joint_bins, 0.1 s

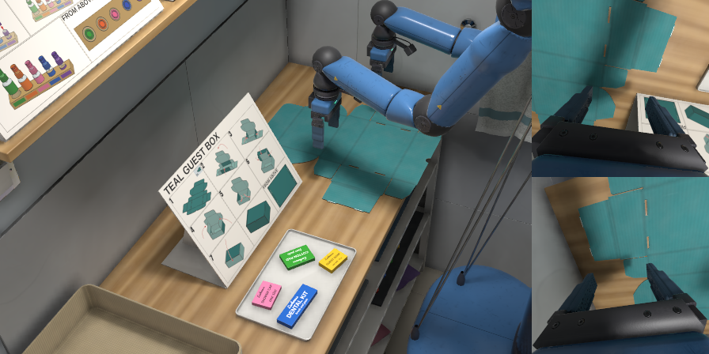R joints 4 10 90 -5 -100 -4, 497 -263 123, 0 -9 -100, 1 100 -9, 88. L joints -18 21 79 -2 -100 18, 539 73 141, 0 3 -100, 0 100 3, 94. Torso joints 830. Base. Camera -47 1460 1309, 37 -66 -66, -89 -45 -6

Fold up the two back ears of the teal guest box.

127 132 111 120 141 132 149 134 126 120 125 137 122 146 128 128 128 128
